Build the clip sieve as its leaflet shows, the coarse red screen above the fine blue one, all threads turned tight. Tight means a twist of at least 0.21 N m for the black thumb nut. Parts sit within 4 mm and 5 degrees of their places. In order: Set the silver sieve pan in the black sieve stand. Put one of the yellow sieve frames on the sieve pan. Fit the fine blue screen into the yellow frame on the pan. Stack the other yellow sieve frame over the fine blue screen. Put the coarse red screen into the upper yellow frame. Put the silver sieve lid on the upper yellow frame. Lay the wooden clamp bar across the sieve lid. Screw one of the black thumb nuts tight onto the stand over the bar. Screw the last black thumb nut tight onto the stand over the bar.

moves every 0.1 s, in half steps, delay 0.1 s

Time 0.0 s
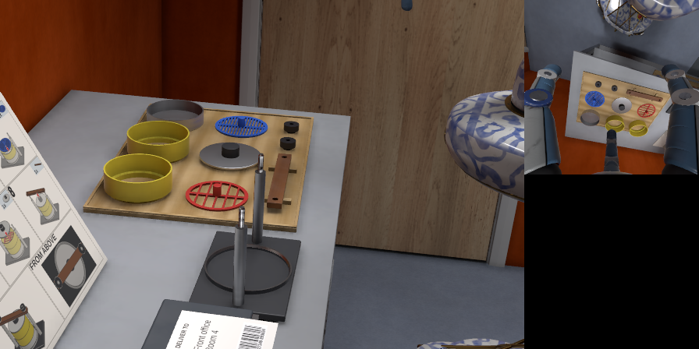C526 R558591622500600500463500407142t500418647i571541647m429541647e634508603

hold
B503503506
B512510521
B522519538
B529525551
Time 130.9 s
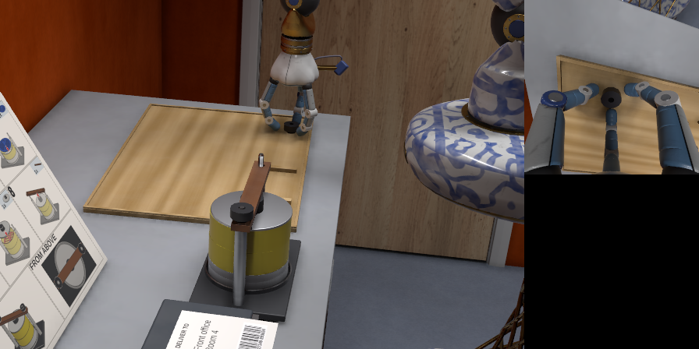C526 R527660633500600500460500408042t500471647i525514646m475514646e568529616

Rt500502500i499500500m501500500
Rt500505498i493496498m507496498
Rt500503500i498499500m502499500
Ri497498500m503498500
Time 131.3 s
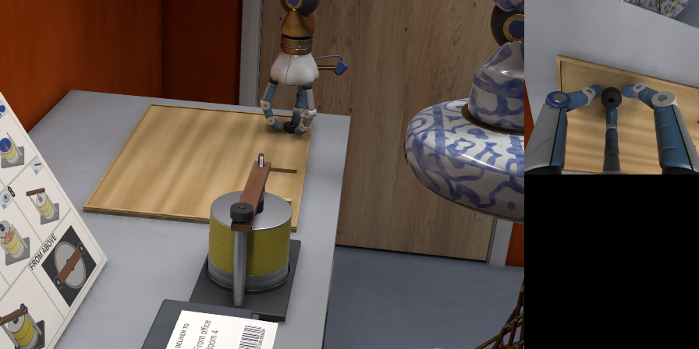C526 R527660633500600500460500408031t500477646i520512646m480512646e568529616

Rt500503501i498499501m502499501
Rt500501500i497498501m503498501
Rt500502499i499499499m501499499
Rt500507497i493496496m507496496
Rt500511495i488493493m512493493
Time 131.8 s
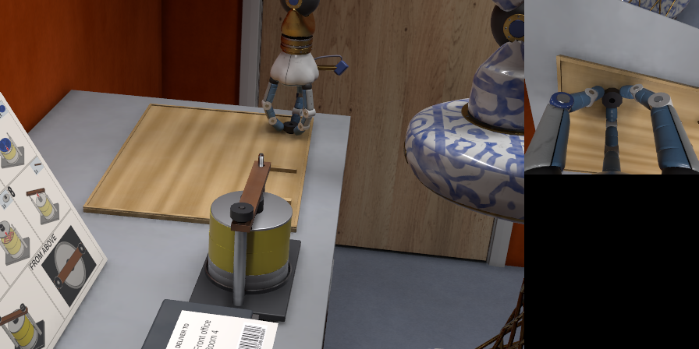C526 R527660633500600500460500408027t500479647i519511647m481511647e568529616

Rt500512495i486492493m514492493
hold
hold
R500486500
R499470494500498500500
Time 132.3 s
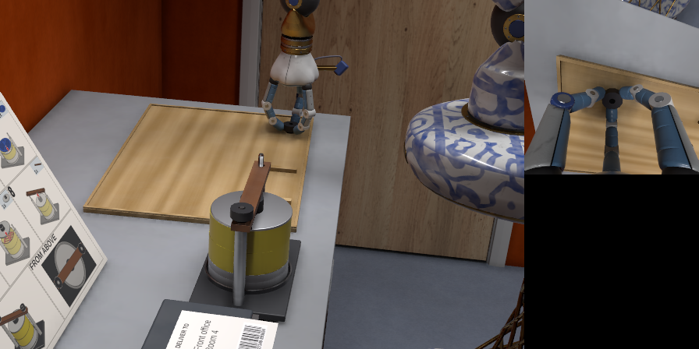C526 R527660633500600500460500408024t500481646i518511645m483510645e568529616

R497458475500488500500
R495452452501476498500e521470461
R492458437501468498500e520474457
R491468426500464500500
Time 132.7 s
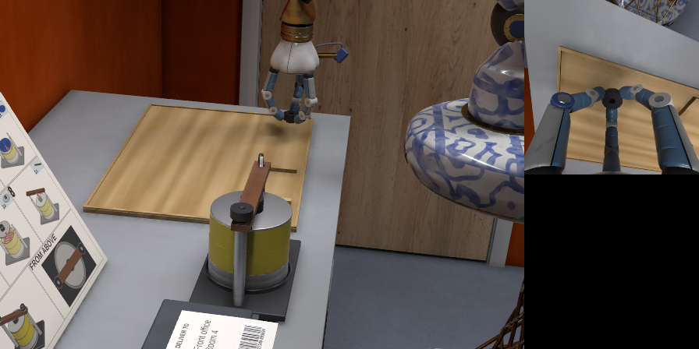C526 R526651628500600500468500405024t500481646i518511645m483510645e573524611

R489474424500464500500
R490476423498462499500
R489476422498462499500
R488474423500462500500
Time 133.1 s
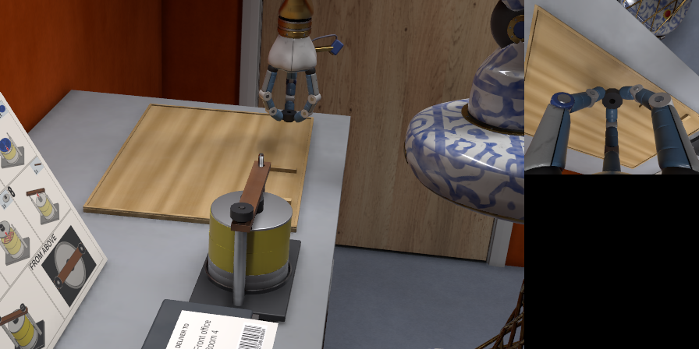C526 R524645611500600501496501400024t500481646i518511645m483510645e576520603

R489474424500462500500
R489476424498462499500
R489476424497464500500
R490476423499464502500
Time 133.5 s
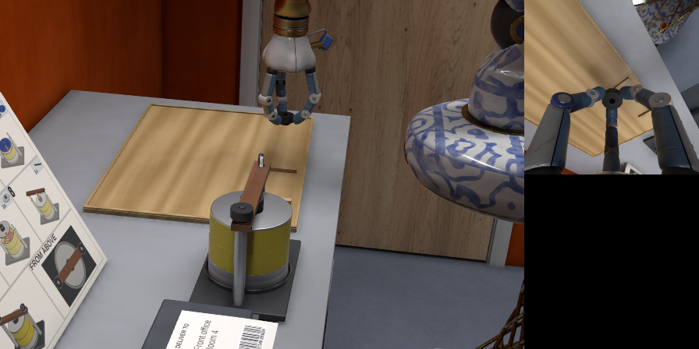C526 R521639594500600501525501403024t500481646i518511645m483510645e578518598

R490474423500462500500
R489474422498462499500
R489476424498462499500
R489476424500462500500
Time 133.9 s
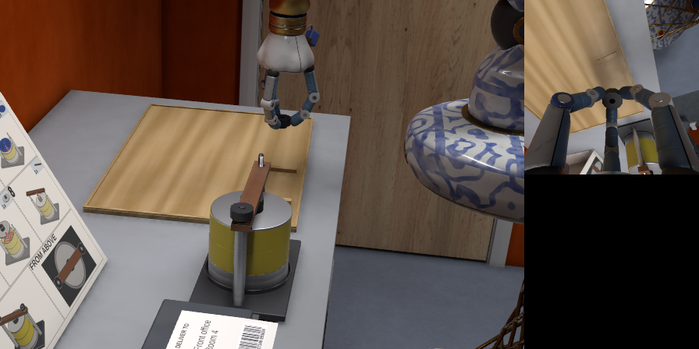C526 R519634577500600501552501414024t500481646i518511645m483510645e578518593

R488476423499464502500
R488476423499462502500
R490474423500462500500
R490474423498462499500i488491494m513493494
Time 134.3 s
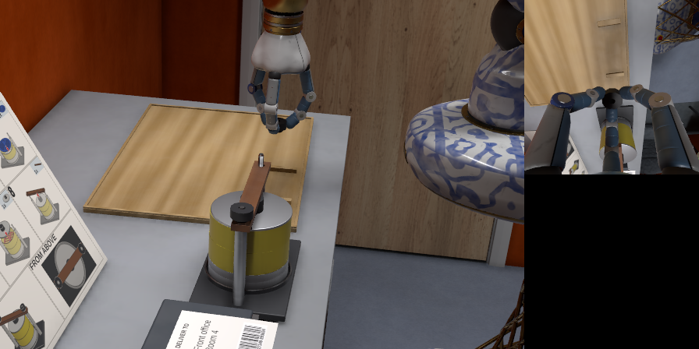C526 R516629560500600501574501433024t500481646i518511645m483510645e576519589

R489476424498464499500
R489476424500462500500
R490476423499462502500
R490474423499464502500
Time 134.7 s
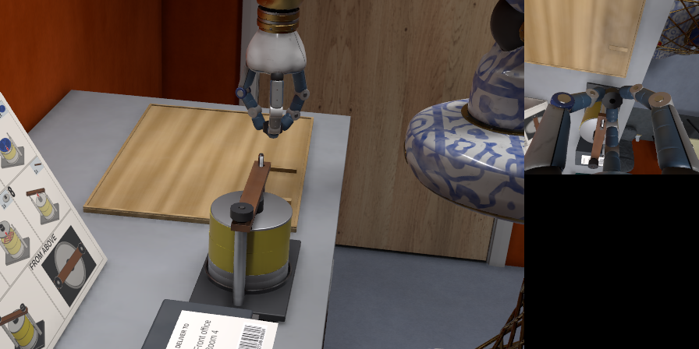C526 R514623543500600501590500457024t500481646i518510646m483511645e572521584

R489476427500466500500
R490480436500470500500
R494486454497478500500
R497490475497486500500i486492493m511492494
